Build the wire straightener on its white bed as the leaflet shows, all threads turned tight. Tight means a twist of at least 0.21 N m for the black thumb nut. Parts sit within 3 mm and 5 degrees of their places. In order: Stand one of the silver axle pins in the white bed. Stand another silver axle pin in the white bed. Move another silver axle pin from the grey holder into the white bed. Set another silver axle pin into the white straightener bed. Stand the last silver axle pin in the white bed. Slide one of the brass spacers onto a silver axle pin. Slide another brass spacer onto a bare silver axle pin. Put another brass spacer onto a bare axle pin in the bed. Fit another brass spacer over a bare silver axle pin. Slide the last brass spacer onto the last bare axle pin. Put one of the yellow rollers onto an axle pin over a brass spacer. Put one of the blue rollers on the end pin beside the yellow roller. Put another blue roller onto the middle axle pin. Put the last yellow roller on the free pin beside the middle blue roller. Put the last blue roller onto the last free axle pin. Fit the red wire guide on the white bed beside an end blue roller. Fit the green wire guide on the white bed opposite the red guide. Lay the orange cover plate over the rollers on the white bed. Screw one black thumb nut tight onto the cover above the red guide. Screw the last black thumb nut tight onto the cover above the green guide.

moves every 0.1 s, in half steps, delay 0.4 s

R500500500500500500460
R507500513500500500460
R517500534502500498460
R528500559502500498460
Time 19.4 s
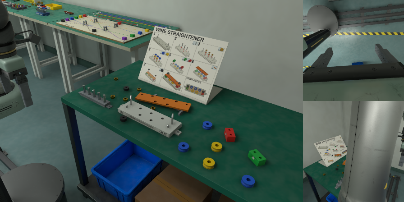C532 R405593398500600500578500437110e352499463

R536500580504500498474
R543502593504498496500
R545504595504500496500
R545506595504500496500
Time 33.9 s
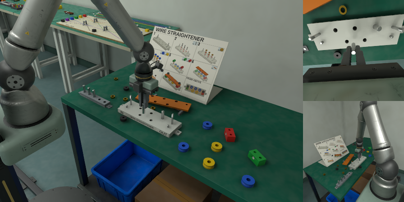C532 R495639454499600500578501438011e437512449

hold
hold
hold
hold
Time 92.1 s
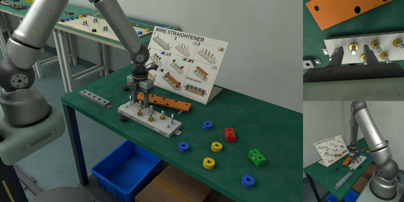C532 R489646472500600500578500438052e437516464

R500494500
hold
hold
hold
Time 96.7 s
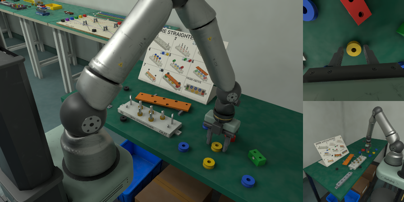C532 R561655414500600500578500438052e513521409

R500500500500500500460
R500500500500500500460
R500500500500500500490
R500496502500500500490
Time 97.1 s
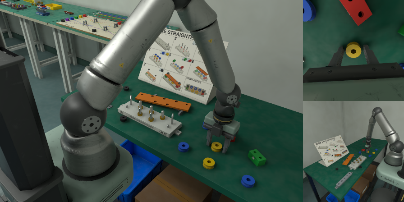C532 R561656414500600500578500438052e513521409

R496476504500500500490
R487452507
R466436521
R442432537
R425442547
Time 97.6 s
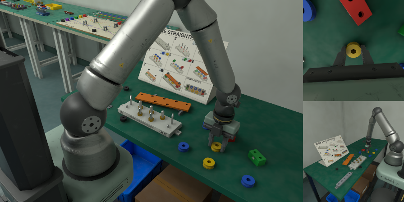C532 R561656414500600500578500438036e513521409

R415458552
R411470554
R411478556
R408486558
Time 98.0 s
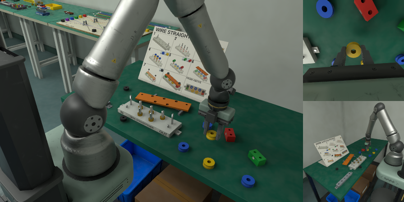C532 R552641420500600500578500438036e496510408

R408490558
R408494558
R408496560
R406498560
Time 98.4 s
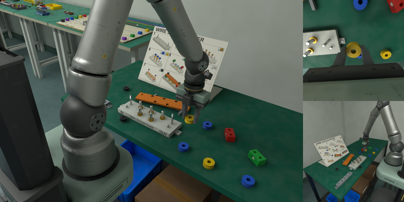C532 R534636431500600500578500438036e484505407

R408502558
R411506556e462502521
R415512552
R438522539
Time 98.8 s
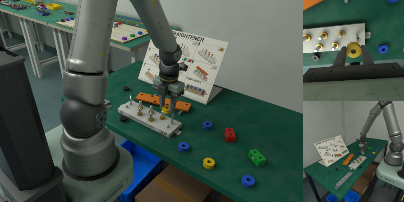C532 R514634444500600500578500438036e474503408

R466528521
R487520509
hold
hold
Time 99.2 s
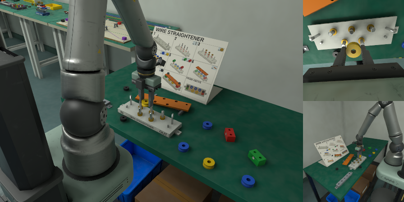C532 R492636458500600500578500438036e465504414

hold
R500504502
R500510502
R500516500
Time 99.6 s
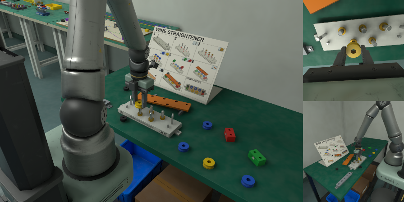C532 R489640459500600500578500438036e465505417

R500520500
R500524500
R500530500
R500528500
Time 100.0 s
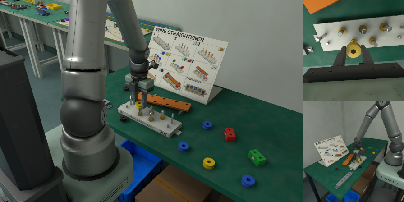C532 R489641460500600500578500438036e465506419

R500522500
R500512500
R500504500
hold
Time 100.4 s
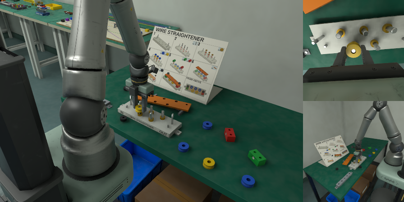C532 R489647460500600500578500438036e467509424

hold
R500502500500500500516
hold
hold
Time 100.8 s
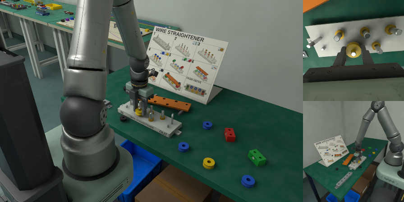C532 R489649460500600500578500438036e468510425

hold
R500488500
R500466500
R507452493
R518450480
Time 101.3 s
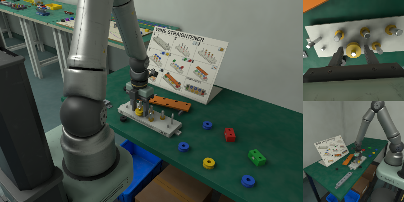C532 R489649460500600500578500438052e468510425

R536460461
R556474441
R567486428
R569492424
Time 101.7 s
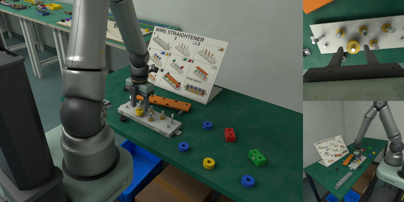C532 R490643459500600500578500438052e466506419

R569498424
R569502424
R569504424
R569506424
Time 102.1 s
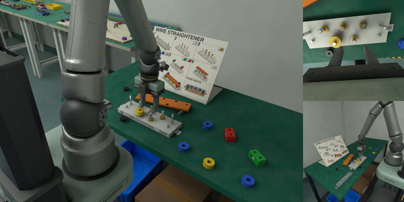C532 R501636447500600500578500438052e469502409

R567516426
R564528432
R549538446
R527542470
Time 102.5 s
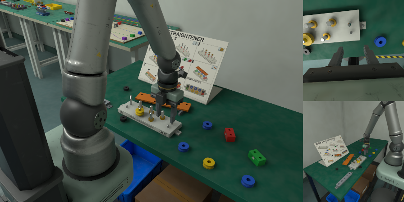C532 R516636430500600500578501438052e476501403

R511532489
R502514498
hold
hold
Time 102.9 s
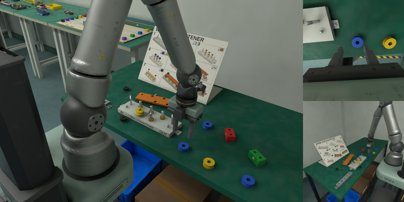C532 R530643414499600500578501438052e490506403

hold
R500524500
R498546500
R500546500
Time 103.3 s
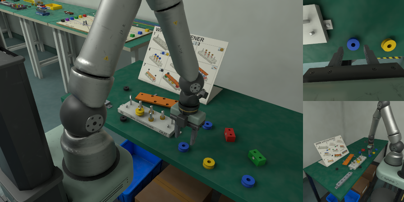C532 R531646414500600500578500438052e492507404

R498534500
R500520500
hold
hold
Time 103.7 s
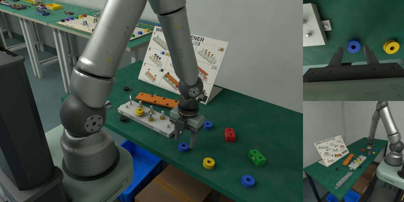C532 R531653414500600500578500438052e499511406

hold
R500500500500500500460
R500500500500500500460
R500500500500500500460
